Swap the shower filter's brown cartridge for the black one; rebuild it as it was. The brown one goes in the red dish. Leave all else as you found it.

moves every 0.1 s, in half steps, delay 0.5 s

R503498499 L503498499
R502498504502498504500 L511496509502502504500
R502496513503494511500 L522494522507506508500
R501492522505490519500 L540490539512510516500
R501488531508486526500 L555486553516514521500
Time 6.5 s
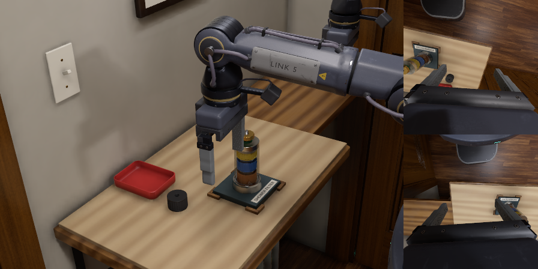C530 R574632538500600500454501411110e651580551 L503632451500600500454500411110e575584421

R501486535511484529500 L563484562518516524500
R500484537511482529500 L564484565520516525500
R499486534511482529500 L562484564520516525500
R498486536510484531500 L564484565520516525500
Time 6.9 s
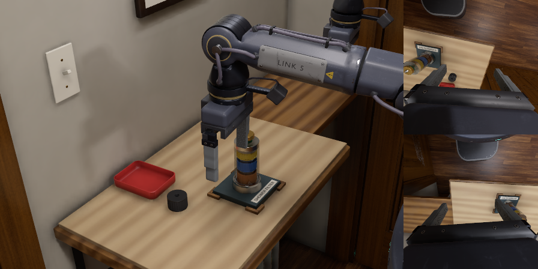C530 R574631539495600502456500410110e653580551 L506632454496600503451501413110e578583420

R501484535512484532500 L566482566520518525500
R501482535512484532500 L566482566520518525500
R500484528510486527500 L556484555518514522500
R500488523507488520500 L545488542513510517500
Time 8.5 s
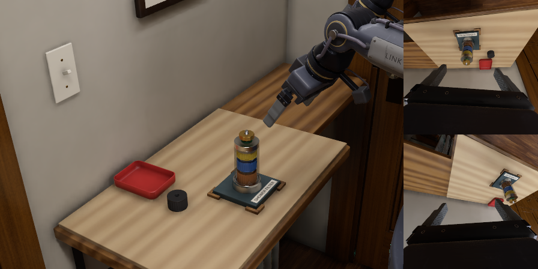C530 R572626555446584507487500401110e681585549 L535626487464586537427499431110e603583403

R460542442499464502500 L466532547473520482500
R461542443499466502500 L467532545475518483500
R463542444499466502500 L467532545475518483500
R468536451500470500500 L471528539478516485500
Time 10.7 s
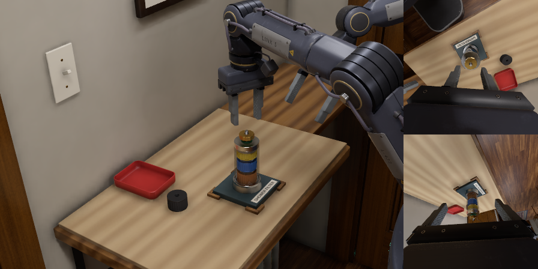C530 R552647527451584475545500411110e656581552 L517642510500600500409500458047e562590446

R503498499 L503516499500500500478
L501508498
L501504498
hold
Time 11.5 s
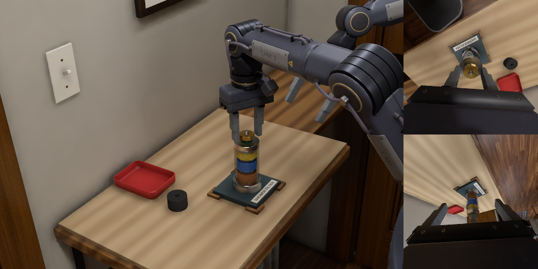C530 R552647527451584475545500411110e656581552 L518653510501600500409500458044e561590445

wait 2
L503498499502494501500
L503498499502458501500
L503498499500420500500
L503498499500398500500
L503498499500394500500
L501498498500394500500
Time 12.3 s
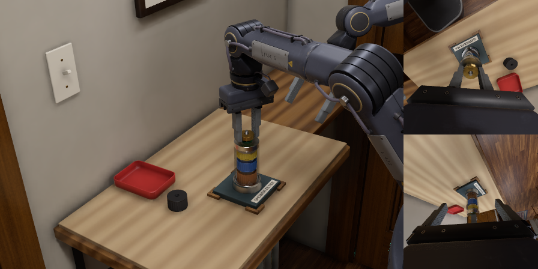C530 R552647527451584475545500411110e656581552 L517653510500600500409500458033e561590445

L501498498500394500500
L501498498500392500500
L501498498500392500500
L501498498500396500500
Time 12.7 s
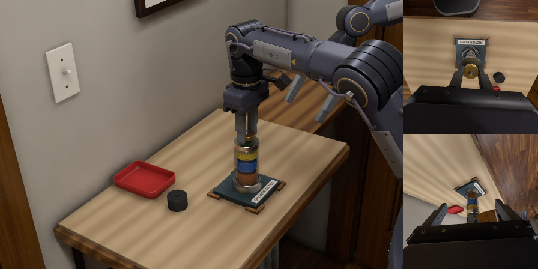C530 R552647527451584475545500411110e656581552 L518653510500600500446500416033e563589446

L501498498498396499500
L501498498498394499500
L501498498500396500500
L502498497498394499500
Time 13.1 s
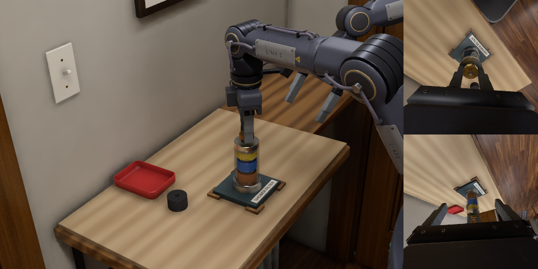C530 R552647527451584475545500411110e656581552 L518653510500600500519500402033e566588449

L502498497498392499500
L502498497498394499500
L502498497498402499510
L502498497498432499500
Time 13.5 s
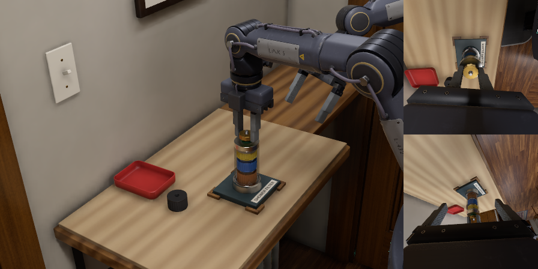C530 R552647527451584475545500411110e656581552 L517653510500600500581500441033e569587451

L504498498500468500500
L503498499500492500500
L501500498500506500500
L501500498498546499500
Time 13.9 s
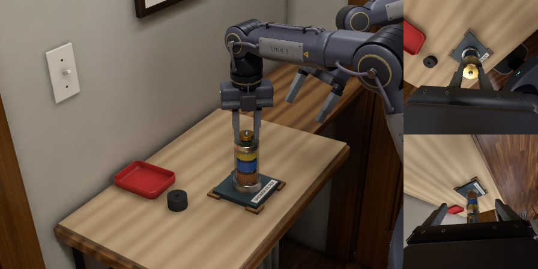C530 R552647527451584475545500411110e656581552 L517653510500600500599500513033e573586454

L501498498500586500500
L503498499500610500500
L501500498500614500500
L503500499500614500500
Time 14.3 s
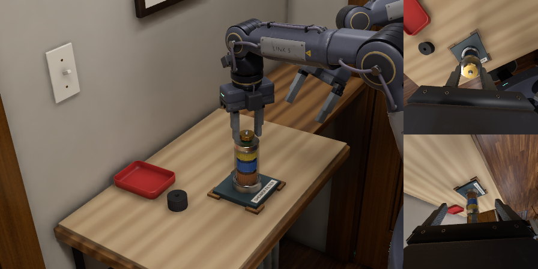C530 R552647527451584475545500411110e656581552 L518652510500600500594500535043e574585456

L503498499500616500500
L502498497500614500500
L501498498500612500500
L501498498500614500500
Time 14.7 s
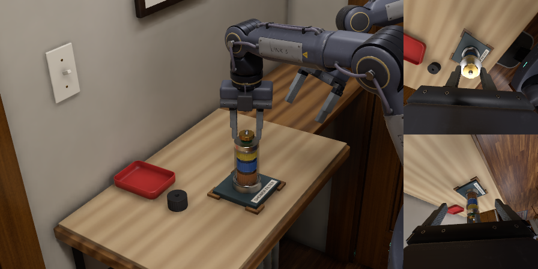C530 R552647527451584475545500411110e656581552 L518653510500600500597500475043e572586454

L503498499500614500500e477510484
L503498499500614500500
L501500498500614500500
L501498498500612500500
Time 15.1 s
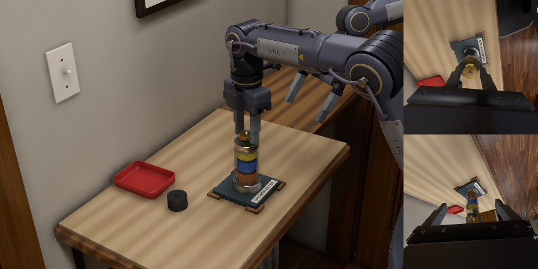C530 R552647527451584475545500411110e656581552 L517653510500600500538500408043e568587450

L503500499498612499500
L503498499498614499500
L502498501500614500500
L501498498500614500500
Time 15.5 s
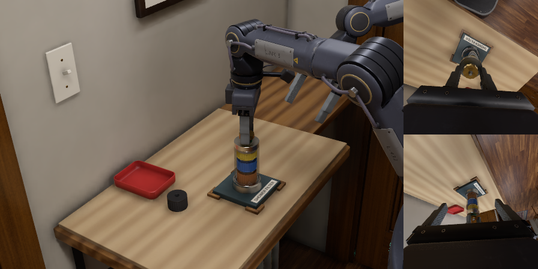C530 R552647527451584475545500411110e656581552 L518653510500600500468500405043e565588447

L501500498500612500500
L501500498500614500500
L503500499500616500500
L503498499500616500500
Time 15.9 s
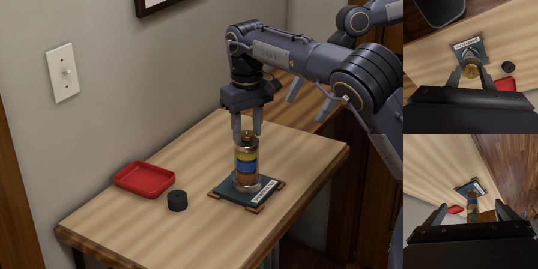C530 R552647527451584475545500411110e656581552 L518653510500600499409500459043e562590445

L503498499500614500500
L501498498500612500500
L501500498500612500500
L501498498500614500500
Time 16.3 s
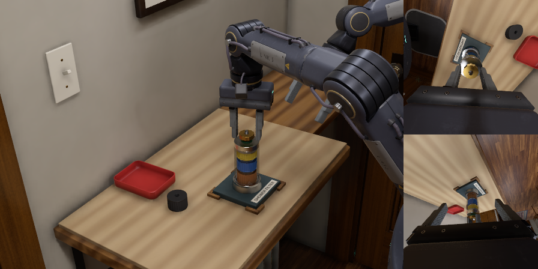C530 R552647527451584475545500411110e656581552 L517653510500600500407500537043e559592443

L503498499500612500500
L503500499500614500500
L503500499500606500485
L501498498500572500500
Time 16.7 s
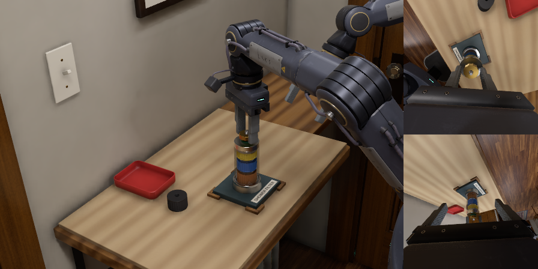C530 R552647527451584475545500411110e656581552 L517653510500600500474500597043e555594441

L501498498500534500500
L500498500500510500500
hold
hold
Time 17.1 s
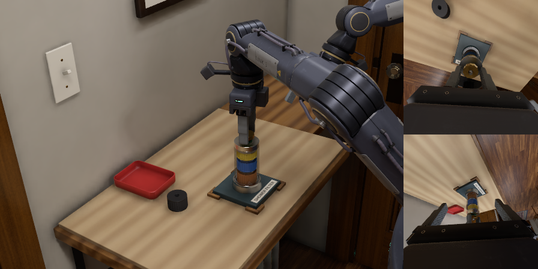C530 R552647527451584475545500411110e656581552 L518653510500600500551500586043e552597439

hold
hold
L501498498500454500500e500500500
L501498498500408500500
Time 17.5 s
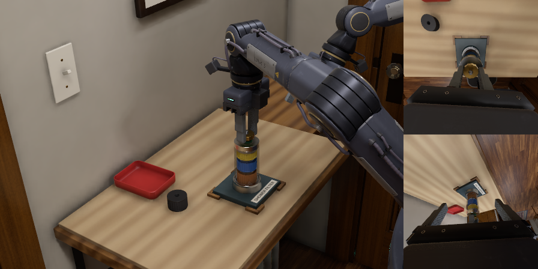C530 R552647527451584475545500411110e656581552 L518653510500600500564500577033e551597439

L501498498500384500500
L501498498500382500500
L501498498500384500500
L501498498499386502500
L501498498499386502500
L501498498499384502500
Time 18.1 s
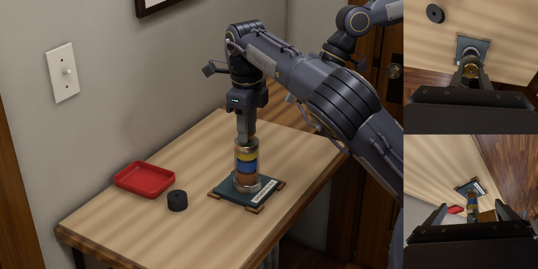C530 R552647527451584475545500411110e656581552 L518653510500600500539500592033e552597439

L501498498500386500500
L502498497500388500500
L502498497500386500500
L502498497500386500500
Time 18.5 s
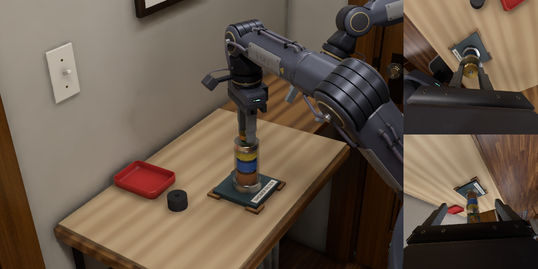C530 R552647527451584475545500411110e656581552 L518653510500600500449500586033e556593442

L502498497500386500500
L502498497500388500500
L504498498498386499500
L504498498498386499500
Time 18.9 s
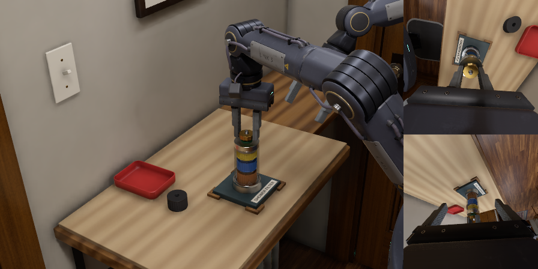C530 R552647527451584475545500411110e656581552 L517653510500600500402500522033e560591444

L504498498500386500500
L504498498500384500500
L504498498500386500500
L504498498498386499500
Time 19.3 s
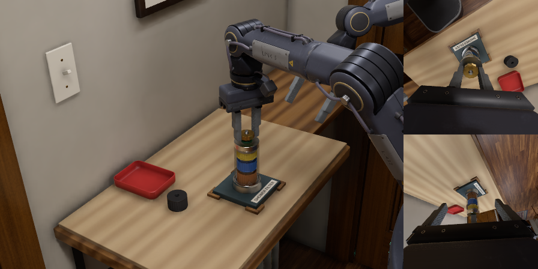C530 R552647527451584475545500411110e656581552 L517652510500600500418500443033e563589446

L504498498498388499500
L504498498500386500500e510496510
L505498499500386500500
L504498500500386500500
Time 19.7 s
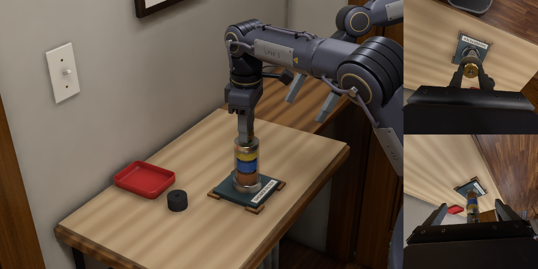C530 R552647527451584475545500411110e656581552 L517652510500600500475500403033e565588448

L504498500500384500500
L503498499500386500500
L503498499500386500500
L503498499500392500510
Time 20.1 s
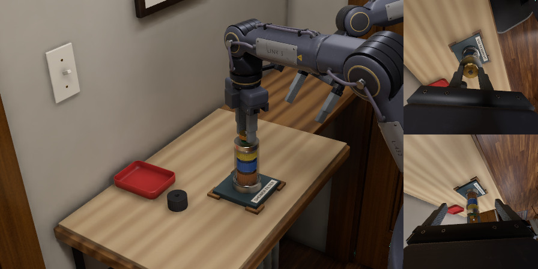C530 R552647527451584475545500411110e656581552 L517652510500600500553500416033e568587450

L503498499500428500500
L503498499500466500500
hold
L501500498500506500500
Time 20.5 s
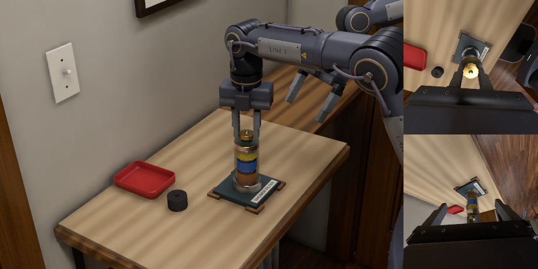C530 R552647527451584475545500411110e656581552 L517652510500600500600500492033e572586454

L501500498500544500500
L501498498500586500500
L501498498500610500500
L501498498500614500500
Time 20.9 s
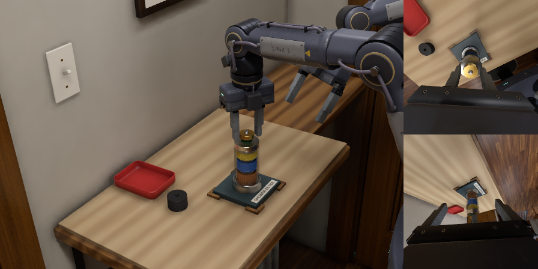C530 R552647527451584475545500411110e656581552 L518652510500600500594500534043e574585455

L503498499500616500500
L503498499500614500500
L501498498500612500500
L501500498500614500500
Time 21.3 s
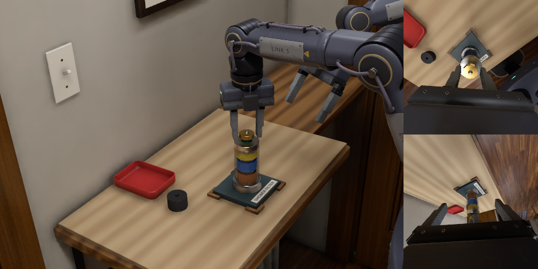C530 R552647527451584475545500411110e656581552 L518652510500600500600500505043e573586454

L501498498500612500500
L503498499500612500500
L503498499500614500500
L501500498500614500500
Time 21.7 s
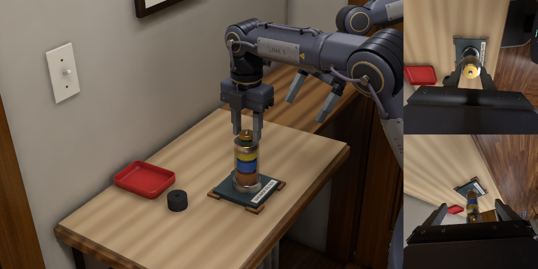C530 R552647527451584475545500411110e656581552 L518652510500600500572500431043e569587451

L501500498500612500500
L503498499500614500500
L503498499500612500500
L501498498500616500500e477512487
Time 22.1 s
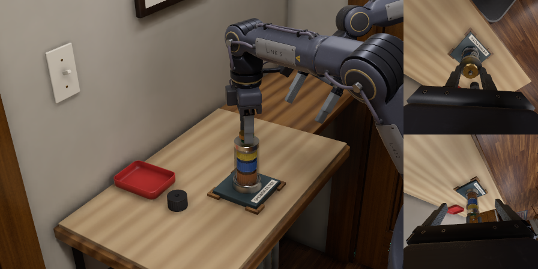C530 R552647527451584475545500411110e656581552 L517652510500600500499500400043e566588449

L501500498500614500500
L501500498500612500500
L503498499500612500500
L503498499500614500500
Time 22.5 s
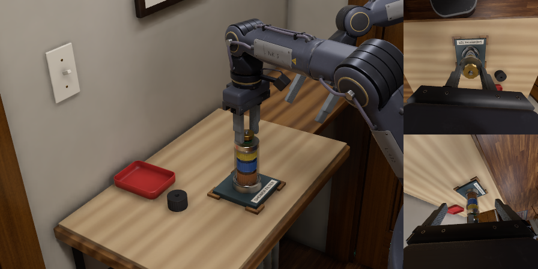C530 R552647527451584475545500411110e656581552 L518652510500600500427500432043e563589446

L501498498500614500500
L501500498500614500500
L502500501500614500500
L503500499500616500500
